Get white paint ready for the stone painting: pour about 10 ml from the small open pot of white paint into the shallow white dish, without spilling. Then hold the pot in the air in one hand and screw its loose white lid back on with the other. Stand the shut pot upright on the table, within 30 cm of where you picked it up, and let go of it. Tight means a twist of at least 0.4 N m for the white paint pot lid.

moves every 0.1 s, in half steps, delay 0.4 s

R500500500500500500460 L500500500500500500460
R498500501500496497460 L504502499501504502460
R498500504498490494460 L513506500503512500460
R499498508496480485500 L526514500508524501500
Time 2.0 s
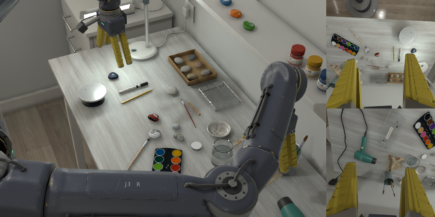C542 R562723459500600500443500582110e524671383 L451712555500600500444500583110e376663596

R499498514495468478460 L540524501513538503460
R497498518492456471500 L557532500515552503460
R496498524490446465500 L568538502520562502470
R494498528490442462500 L574542502523568502500
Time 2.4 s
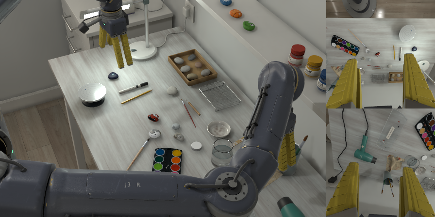C542 R562723460503600499440503580096e524672382 L453713555500600502449499586102e377663596

R495496525491440461500 L577542500524572504500e573556472
R496496527490440459500 L580542500524572504500e566564467
R494496528490442459500 L578542501524572504500e555568466
R493498529490442459500 L578542501524572501500e546572465
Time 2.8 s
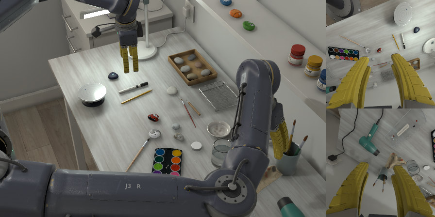C542 R561722464526597498420522555062e524674383 L465720556500599514485487598054e389668593

R495498525490440459500 L580542500524572501500e538578461
R494496528490440462500 L580542500524572501500
R494494528490440462500 L579540503525572503500
R493496529490440459500 L581540501528570503500
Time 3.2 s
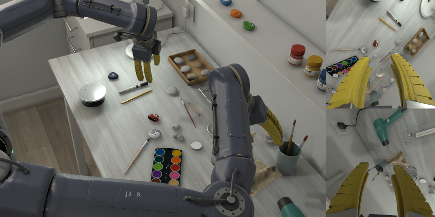C542 R560721470551586508415549516062e523680380 L481729556507596527535472589054e403680587

R493496526490440459500 L582542500532566502500
R493498526491440461500 L585542501538564500500
R491496528491440461500 L589540502543562499500
R491496528491440461500 L594540501547560498500
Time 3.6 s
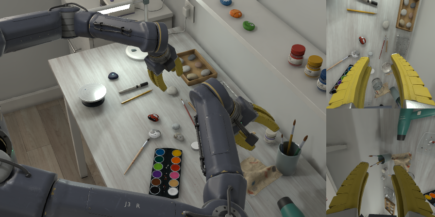C542 R559720475564573525429569482062e521687375 L495736556519592535570462561054e411696579

R491496528491438461500 L594540501549560497500
R491496528491438461500 L592540503550560495500
R491496528490438459500e502468468 L592538503550558495500
R491496528491440461500 L594538501550558495500
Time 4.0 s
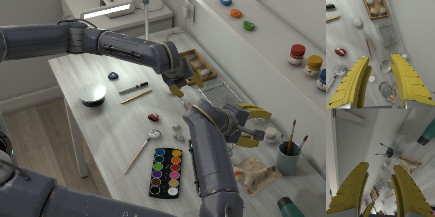C542 R557719481567554551471582451062e520689366 L515746556537581546589455507054e417705571

R493496526491440461500 L595538500549560497500
R493496523491444464500 L592540500549560497500
R496496521492450468500 L592538500549560497500e540484476
R495498517494462477500 L584534499544554498500e541486472
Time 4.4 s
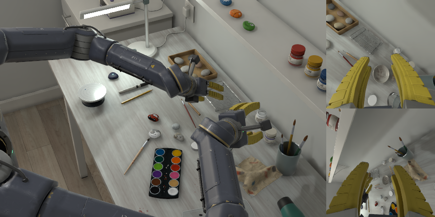C542 R555719487553541574519580442062e519686358 L534754556558563552581461456054e423707566

R498498510496474485500 L572530501537548498500
R497498505497486493500 L554524500528536500500
L537516501520524499500
L520508499510514500500
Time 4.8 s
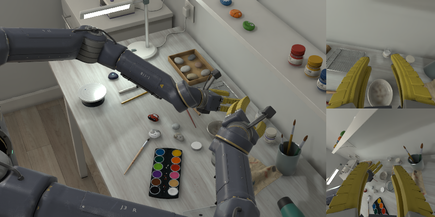C542 R553718492534536587555568451062e521677357 L551762556577547544558479421054e431705560

hold
hold
L501500502500500500491
L508502504
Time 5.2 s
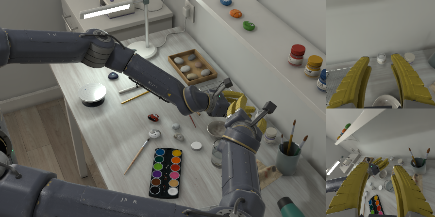C542 R553718493525535590565563457062e522671359 L564767556587538531534500406054e437705554

L518506506
L533512509
L544518513
L547520516
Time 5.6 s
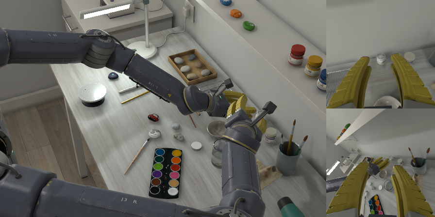C542 R553718493525536590565563457062e522671359 L564767556587538530533500406054e438705553

L543518514
L536514512500500497500
L525510508
L512508506
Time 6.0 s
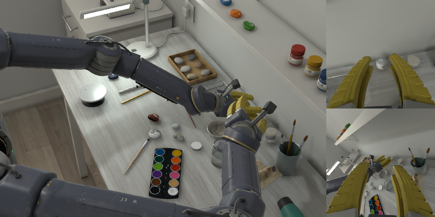C542 R553718493526536590565563457062e522671359 L570770558588538530533500405046e443706546

L505506503500498503500
hold
hold
hold
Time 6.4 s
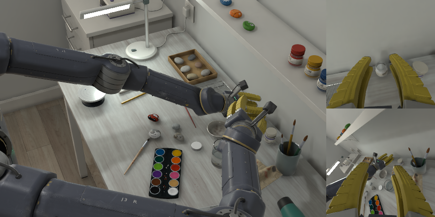C542 R553718493526536590565563457062e522671359 L578773561588537530532500405046e451710528

hold
hold
hold
L502500499500500500489e506502482
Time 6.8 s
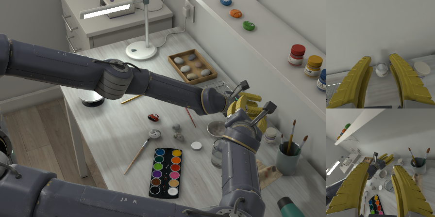C542 R553718493525536590565563457062e522671359 L579773561587538530533500405046e453711522

L502500499500500500479e509502470
Le507502477
Le504502486
Le503502487
Le503502487
Le503502487
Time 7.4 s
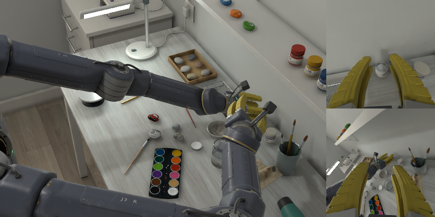C542 R553718493525536590565563457062e522671359 L579773560587538530533500405046e454711520

Le503502487
Le503502487
Le503502487
Le503502487
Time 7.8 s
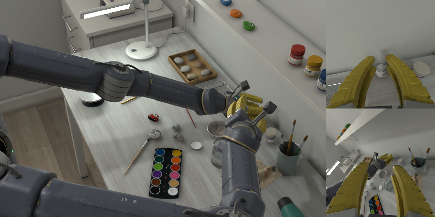C542 R553718493525536590565563457062e522671359 L579773561587538530533500406026e454711520

Le503502487
Le500502497
hold
L500500500500500500496
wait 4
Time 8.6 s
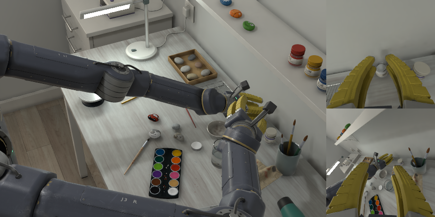C542 R553718493525536590565563457062e522671359 L579773561587538530533500406026e454711519

hold
L499502498e501502494
L499504498500500500495e502504490
Le501504492
hold
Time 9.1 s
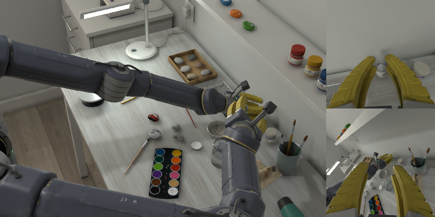C542 R553718493525536590565563457062e522671359 L579773561587538530533500406024e454711519

hold
hold
L500500500
L500500500500500500496
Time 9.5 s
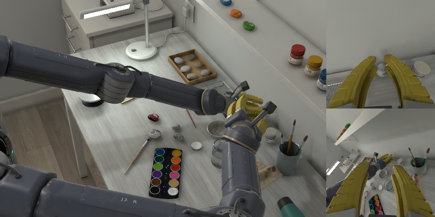C542 R553718493525536590565563457062e522671359 L579774561587538530533500406020e455711518

hold
hold
hold
hold
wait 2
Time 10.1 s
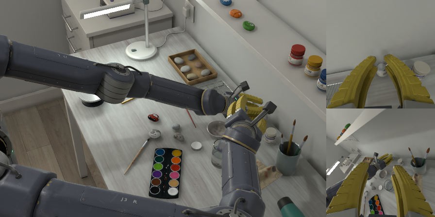C542 R553718493525536590565563457062e522671359 L579774561587538530533500406018e455711518

L499498498500502497515e485502538
L493494498e468502578
R501500502 L479488499500500500500e452498606
L468482495500498503500e446492611
L453478496498498504500
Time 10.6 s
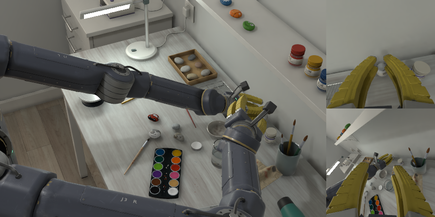C542 R553718493525536590565563457062e522671359 L579774560588538530533500406017e455711518

L439474501498498504500
L424470508497496505500
L405470515496494508500
L394474524495494509500
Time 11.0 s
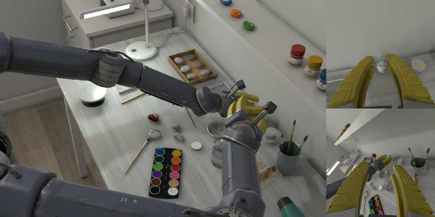C542 R553718493525536590565563457062e522671359 L574771559587538531534500406033e446711536

L386484533496494508500
L383492540496494508500
L382502544495496507500
L381510550497496505500
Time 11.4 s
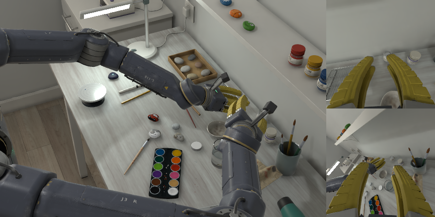C542 R553718493525535590565563457062e522671359 L560766561585542533536500407033e432706558

L381516553497496505500
L382514552497496505500e401480549
L381514553497496505500e400476545
L381514553498496504500e398476539
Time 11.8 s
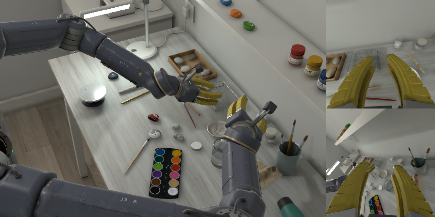C542 R553718493525535590565563457062e522671359 L536763568581548535540500408033e413703575

L381514553498496504500
L379516551497496505500
L381514550497496505500
L382514549497496505500
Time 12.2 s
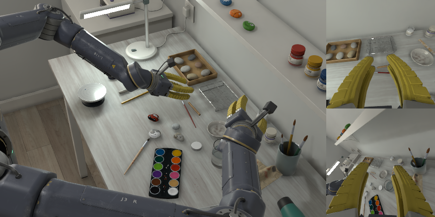C542 R553718493525535590565563457062e522671359 L511766578578551536542500409033e392699585

L388516546497496505500
L396520543498498507500
L409524537
L418528533498498504500
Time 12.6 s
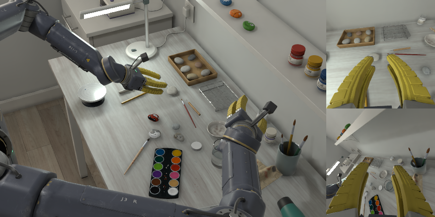C542 R553718493525535590565563457062e522671359 L483769590575555538545500411033e370695591

L430528525498498504500
L444524520
L460520514498500501500
L475512510
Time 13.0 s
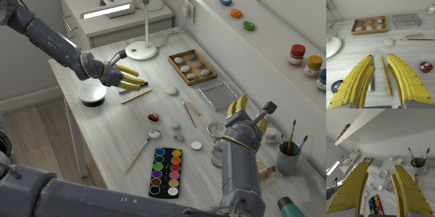C542 R553718493525535590565563457062e522671359 L463773598572558538546500411033e353689593

L490504503498500501500
L496502501
hold
hold
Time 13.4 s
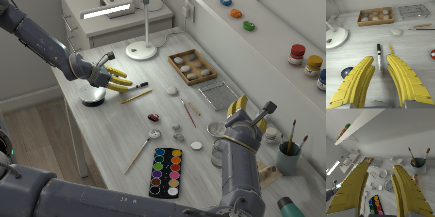C542 R553718493525536590565563457062e522671359 L452778602571560538547500412033e345688592

L503506500500498500492
L506514501
L507524502
L507528502500498500500
L504524502
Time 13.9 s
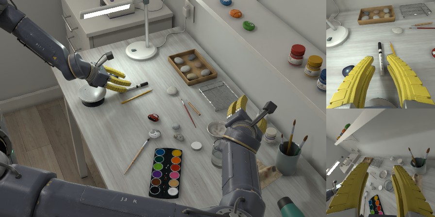C542 R553718493525536590565563457062e522671359 L451778602571560537547500412033e344687592

L503516500
L500512500
L499510498
hold
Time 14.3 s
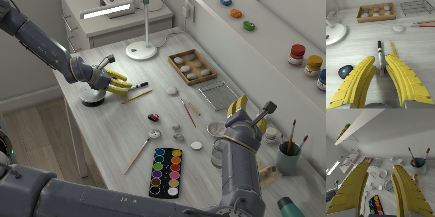C542 R553718493526536590565563457062e522671359 L452782603570560538548500412026e346690591

L500506500500500500497
L500506500498500501496
L498506501498500501508
hold
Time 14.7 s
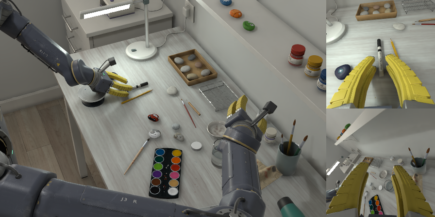C542 R553718493525536590565563457062e522671359 L453785603570560539548500412026e347692591

hold
L499506498
hold
hold
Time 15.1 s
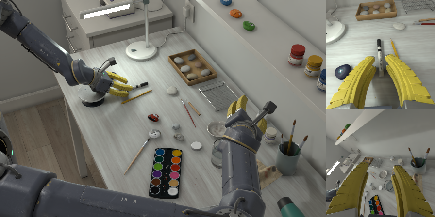C542 R553718493525536590565563457062e522671359 L453785603570560538548500412025e347692591

hold
L499506498500500500490
L499506498500500500490
L499506498500500500490
